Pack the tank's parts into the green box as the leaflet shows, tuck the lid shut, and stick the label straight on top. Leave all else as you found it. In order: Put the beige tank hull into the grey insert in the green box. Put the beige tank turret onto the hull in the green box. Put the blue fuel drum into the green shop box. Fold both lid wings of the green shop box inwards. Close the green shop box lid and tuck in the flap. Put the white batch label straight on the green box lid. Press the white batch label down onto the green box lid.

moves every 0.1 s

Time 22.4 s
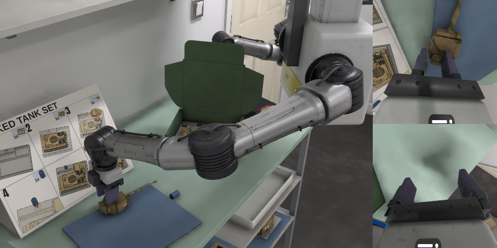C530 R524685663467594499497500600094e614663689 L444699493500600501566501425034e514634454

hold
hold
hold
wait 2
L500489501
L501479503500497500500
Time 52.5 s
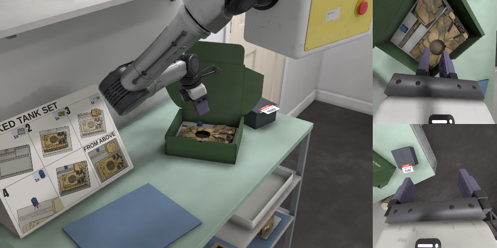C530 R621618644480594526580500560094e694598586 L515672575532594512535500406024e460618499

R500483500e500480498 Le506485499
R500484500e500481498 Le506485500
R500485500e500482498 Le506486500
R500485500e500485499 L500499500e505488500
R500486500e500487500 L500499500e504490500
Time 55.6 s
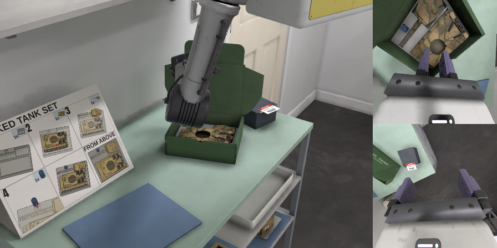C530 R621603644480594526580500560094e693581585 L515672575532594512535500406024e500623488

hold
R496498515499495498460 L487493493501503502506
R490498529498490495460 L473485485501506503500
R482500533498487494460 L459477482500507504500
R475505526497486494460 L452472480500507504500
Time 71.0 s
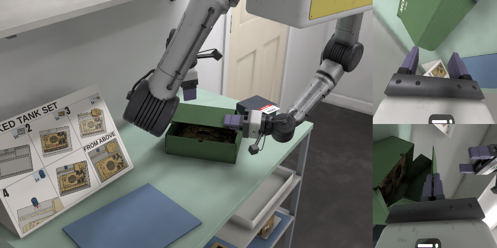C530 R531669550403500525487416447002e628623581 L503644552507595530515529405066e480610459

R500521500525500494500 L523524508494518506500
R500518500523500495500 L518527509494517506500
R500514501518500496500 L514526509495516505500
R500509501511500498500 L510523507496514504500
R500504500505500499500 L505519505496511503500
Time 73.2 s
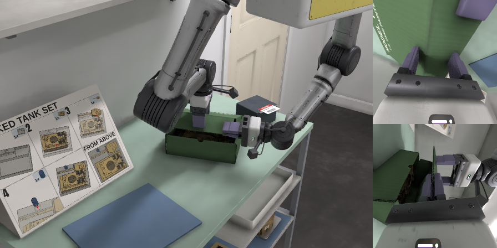C530 R530672545403500525491406466009e625624577 L513671557504599516476516404066e484616473

hold
R500500501
R507500500e502499504 L500500501
R518500498500501500500 L500500503500501500500
R527499499500501500485
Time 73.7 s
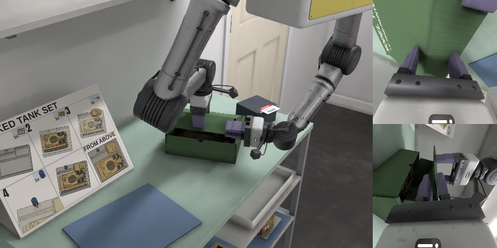C530 R533672545403500525491407466015e627624577 L513671557504599516475516405066e484616474

R529498502
R528496516500498497500
R527495534498495491500
R523495550497493487500
R516497557496492485500
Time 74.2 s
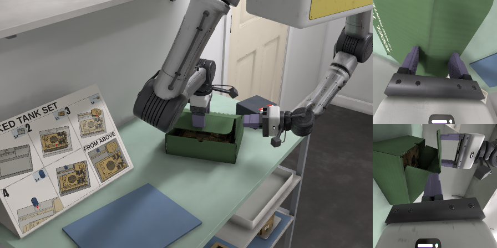C530 R548670558403512520482407467000e643616592 L513671557504599516475516405066e484616474

R508501559496492485500
R500505560496492485500e506470548
R493508559496491484500e496472544
R487511559496491484500e489475538
R483516556496491483500e480480532
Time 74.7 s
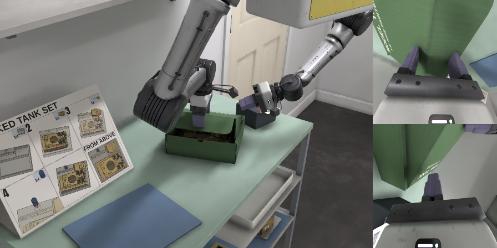C530 R548674590409541502460413470000e645601616 L513671557504599516475516405066e484616474

R477520552496491482500e470485527
R471525546496491482500e459491521
R466530540496490482500
R466532529496490482500
R471531515496492483500
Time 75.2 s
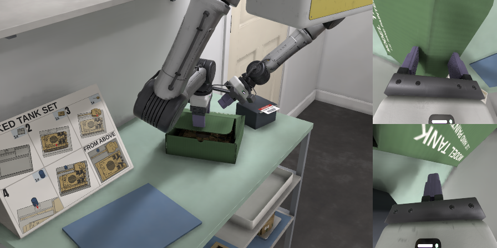C530 R535686612426565485441426468000e624599624 L513671557504599516475516405066e484616474

R478524503497494488500
R488515494
R497508490
R499503491
R499500495 L501502502504500499500e503500494
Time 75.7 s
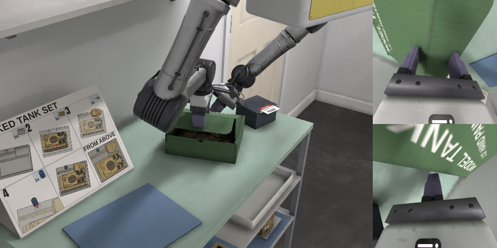C530 R527695611437574477434433467000e612602621 L513671557504599516475516405066e484616474

L501505503511500497500e504499486
L501508505515500496500
L502509507515500496500
L503508511513500497500
L503508513509500498500
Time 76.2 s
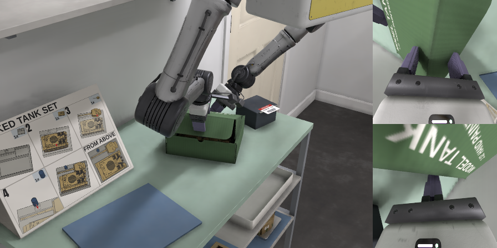C530 R526695610437574477434433467000e612601622 L514674560510593535476537410066e485615467

L504508515
L504507516499500500500
L504509514498500501500
L503511510
L501513504
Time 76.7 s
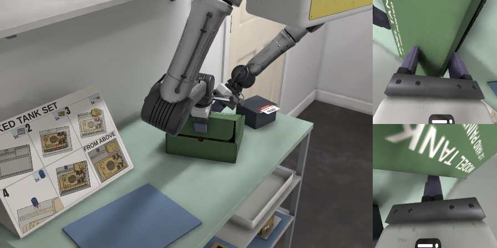C530 R526695611437574477434433467000e612601622 L516679566510592538476539411067e488617473

L500513499501500500500
L498508493
L497500487500500500500
L496498485500500500500
L497503489
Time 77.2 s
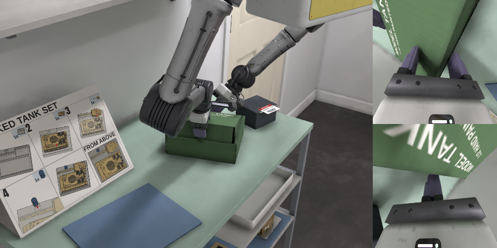C530 R526695610437574477434433467000e612601622 L515682562510591540477541412066e487616469

L499509494
L500513497
R500500500 L500515499
L501515500
L500511500
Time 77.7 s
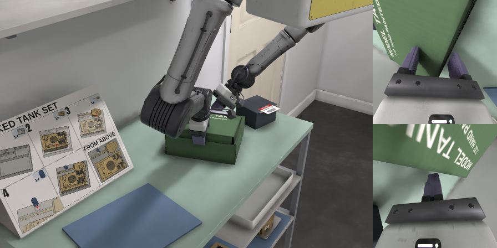C530 R526695610437574477434433467000e612601622 L514688561510591540477541412066e488617469

L500505500
hold
hold
L500505501
L500509501
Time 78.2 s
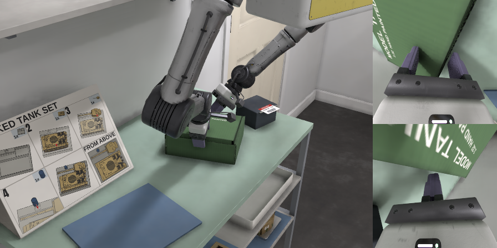C530 R526695610437574477434433467000e612601622 L514691561510591540476541412066e489617470

L500510501
L500509501
L500506500
hold
L500501500
hold
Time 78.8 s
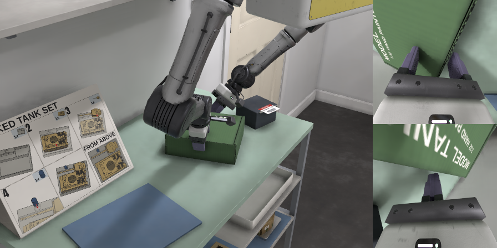C530 R526695610437574477434433467000e612601622 L514693561510591540476541412066e490618471

R500499501500500499526 L500499500500500500506
R502491509e504492508 L500487499e499498495
R503480516e508484516 L499472498e495495490
R505468518e505469529 L499464497e491493488
R505461514500499501500e502460534 L499464495e490493488
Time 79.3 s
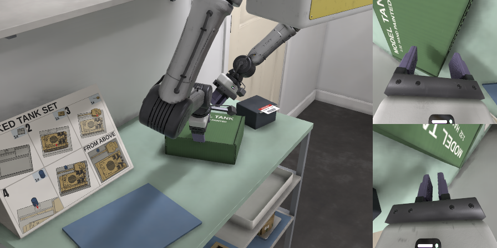C530 R528687615437575477433434467016e613594629 L514683560510591540476541412071e487616467

R513466509501496505500e526480517 L498472486e491491482
R523476504503492510500 L499482473
R535479501509490513500 L499485458
R539476503515489516500 L497482450
R537475503520490517500 L495481447
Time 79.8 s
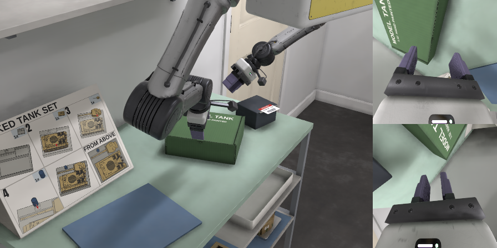C530 R543670619426564478455429446026e637589630 L512670541510591540476541412072e481607451

R537479497523491515500 L496481444
R531482495526493513500 L496481445
R525484494526494512500 L496481449
R521486492527495511500e516483505 L497485457
R520489489527496508500 L498490468
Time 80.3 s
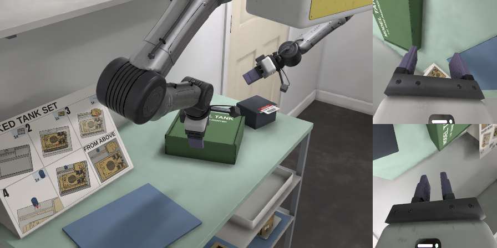C530 R558661615415553497476457413026e656582628 L510661514510591540476541412072e473585430

R516492489528497506500 L499494483
R514496488529498504500
R511499487529499502500
R509500487529499501500 L499501500
R507502487529500500500
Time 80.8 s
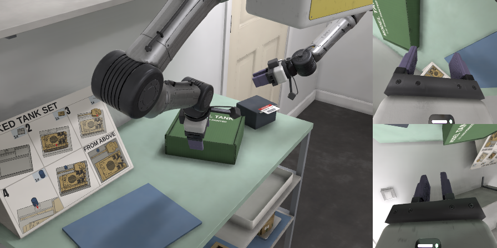C530 R564659609413544521480508402026e659583626 L509660512510591540476541412072e471581428

R507504486528501499500
R507506487528501497500
R506507488528502496500
R506509489528503495500e490521486
R506511489528503494500
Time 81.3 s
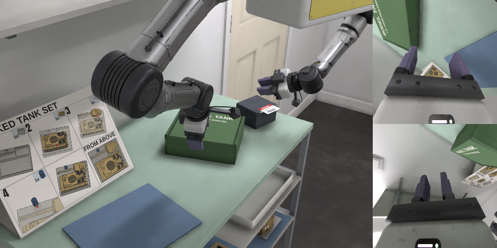C530 R568663602417533545480558421026e656593619 L509660512510591540476541412072e471581428

R507512491528504492500
R509514491527505491500
R510516493527505491500
R511517495526506491500
R514517497525507490500
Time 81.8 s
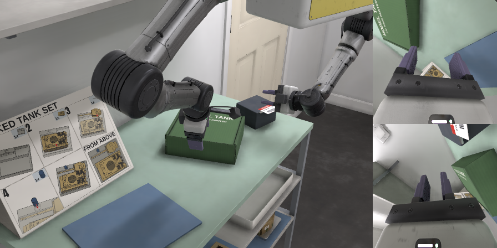C530 R573672598427519566488591461026e651605608 L509660512510591540476541412072e471581428

R516518499523507490500
R521521503521506492500e491514481
R526524507518506494500e491513481
R524519507515505495500
R517512506512504496500
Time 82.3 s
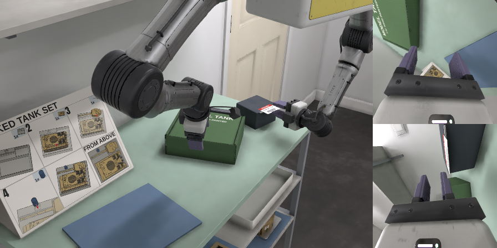C530 R585682600436502577499600496026e647613597 L509660511510591540476541412072e471581428

R509505504507503498500
hold
hold
hold
hold
R501510507
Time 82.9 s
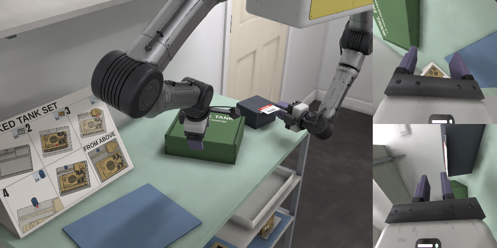C530 R586683601438500578500600500026e646614595 L509660512510591540476541412072e471581428

R501519513
R497518515
R495513515500500499500
R493507514
R493502511500500500500
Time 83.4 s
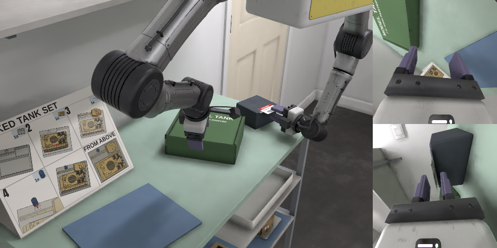C530 R585690608438500578500600500026e641616593 L509660512510591540476541412072e472581428

R495500506
R498500502
hold
R500500500500500500474
hold
hold
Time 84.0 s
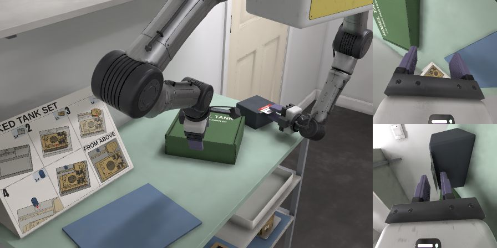C530 R583690610438500578500600500022e640616594 L509660512510591540476541412072e471581428

hold
hold
hold
hold
hold
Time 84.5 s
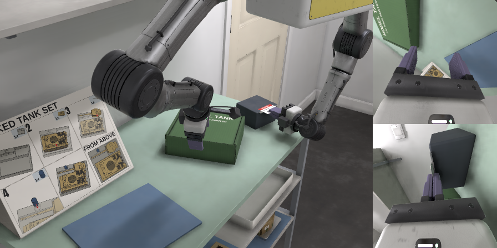C530 R583690610438500578500600500000e640616594 L509660512510591540476541412072e471581428

R500500500496500504500
R500500500493500508500
R500500500495500507500
hold
hold
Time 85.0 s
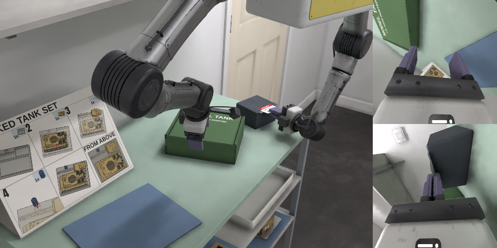C530 R583690610438500578493600495002e640616594 L509660512510591540476541412072e471581428

R500500500498500501500
R501498499
R501496499
R502494497
R503491496 L501500500
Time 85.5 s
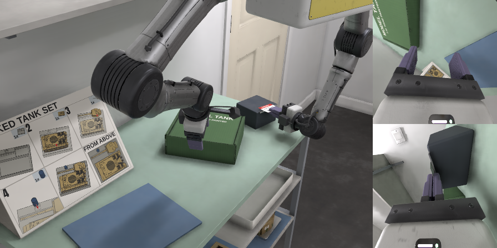C530 R584689610438502578494600493000e642615595 L509660512510591540476541412072e471581428

hold
hold
hold
R500500500
hold
hold
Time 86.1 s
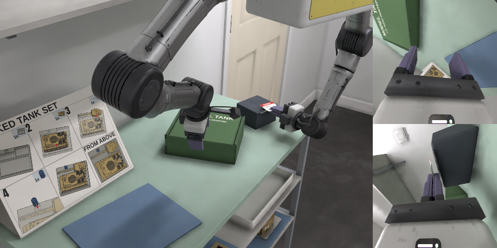C530 R584688609438500578492599493000e643615595 L509660512510591540476541412072e472581428

hold
R503490496
R503481491499501500500
R492479489495504498500e509492512
R474482488489507496500
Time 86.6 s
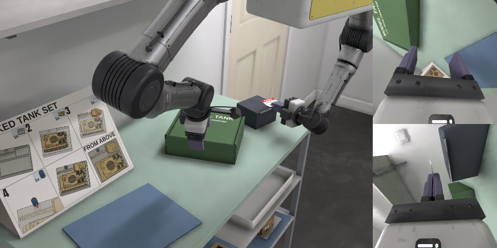C530 R582681605441506581494599488000e647612598 L510660512511591540476541412072e472581428

R458484485484511495500
R451486481481514494500
R448489477479516493500
R448492476479517493500e464516482
R449495475480517493500
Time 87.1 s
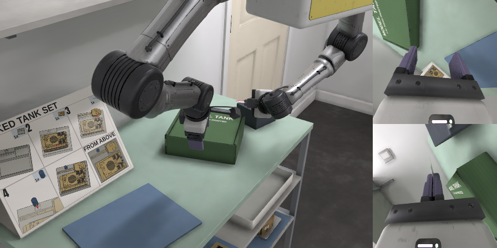C530 R555675595468543585496589454000e635617594 L509660512510591540476541412072e472581428

R449496475481518493500
R450497473481519493500
R450498472481519493500
R450499471482519493500
R452499472484519493500
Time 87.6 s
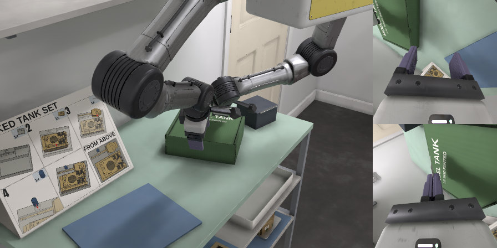C530 R528674580503572569485569429000e605623576 L509660512510591540476541412072e472581428

R461500477487515494500
R474501483491511495500
R488501492495506497500
R496500497
hold
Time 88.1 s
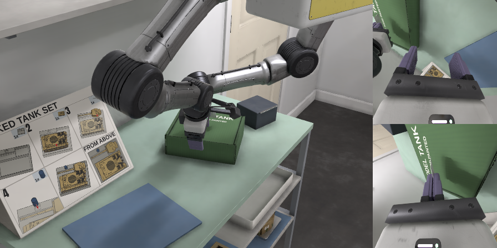C530 R518674574517579559479561424000e588621566 L509660512510591540476541412072e472581428

hold
hold
R500508500499500501500
R500516500497500501500
R500519500496500501500
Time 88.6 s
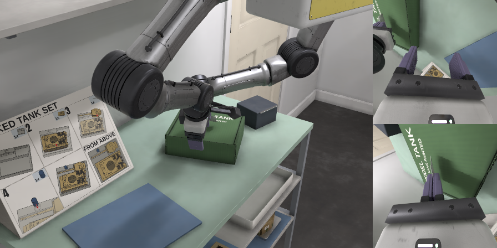C530 R518677574516580557478560423000e588621566 L509660512510591540476541412072e472581428

R499517500496500501520
R500510500
R500503500
hold
hold
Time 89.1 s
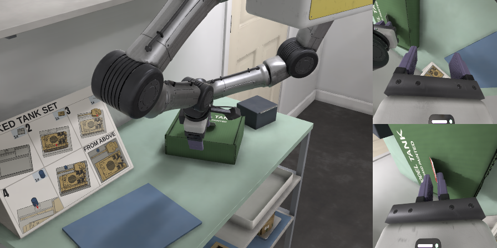C530 R518682574516582555478557421018e587620566 L509660512510591540476541412072e472581428

hold
hold
hold
R500502498493500502500
R499505497486500504500
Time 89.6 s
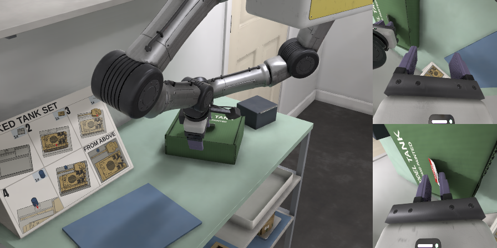C530 R518683574514586549476551417020e588621566 L509660511510591540476541412072e472581428

R499508496480500505500
R498510494476500506500
R499511494474500507500
R499510495475500507500e512501517
R499508497480500506500e507499523
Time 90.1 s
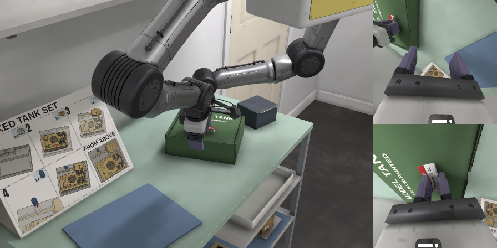C530 R517688571502600508473508404021e595622571 L510660512510591540476541412072e472581428

R498506499485500504500e504498521
R499507498491500502500e500498513
R499509499e498498508
R500508501500500500500e497498504
R501505502
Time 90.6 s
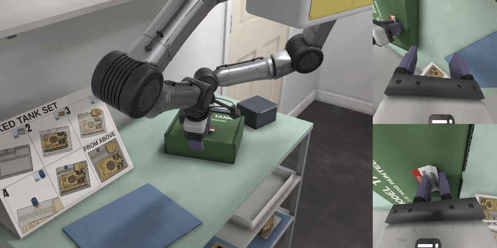C530 R516689570498600496473496404021e595621577 L509660512510591540476541412072e472581428

hold
hold
R501504501
R500502501500500500500
R499502501500502500500
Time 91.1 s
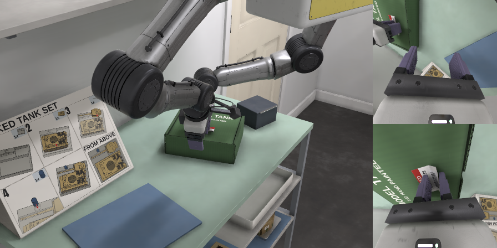C530 R516689570499600496473496404021e595621578 L510660512510591540476541412072e472581428

R499502501500505500500
R499502501500507500500
R499502500500506500500
R499502500500504500500
hold
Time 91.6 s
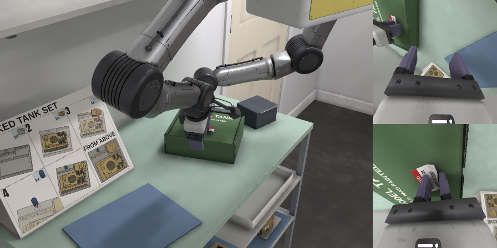C530 R516689570498600496464495407021e595621576 L510660512510591540476541412072e472581428

hold
R500502500501503500500
R499502501501506500500
R499502501500507500500
R499502501500506500500
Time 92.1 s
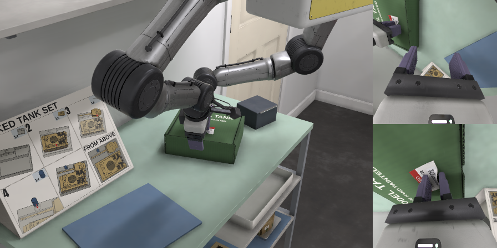C530 R515689570498600496457496410020e595621576 L509660512510591540476541412072e472581428

R500502500500504500500
hold
hold
hold
R500500500
R500498499500499500500
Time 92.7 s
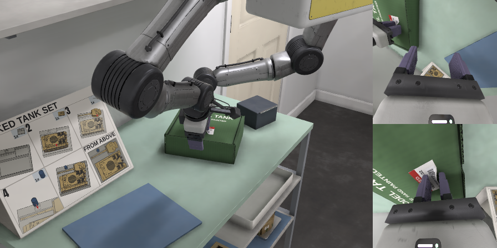C530 R515689570497600496455495411020e595622575 L509660512510591540476541412072e472581428

R500497498500493500500
R502497498500487500500
R502498499501485500500
R502499499501485499500
R501500499500490499500
